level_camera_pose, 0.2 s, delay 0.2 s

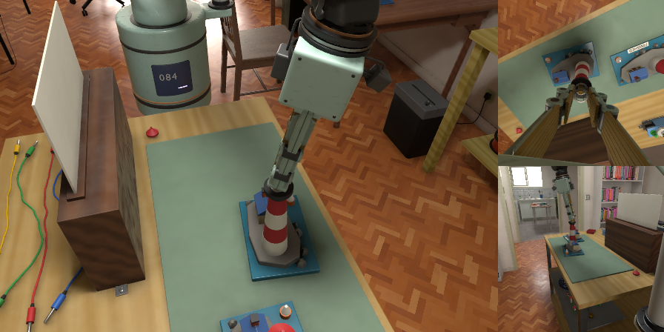R 54 438 446, -20 98 5, -25 0 -97, 29. Camera 696, 0 69 72, 100 0 0
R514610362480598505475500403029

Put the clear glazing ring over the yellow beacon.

R513611362480598505475500403041
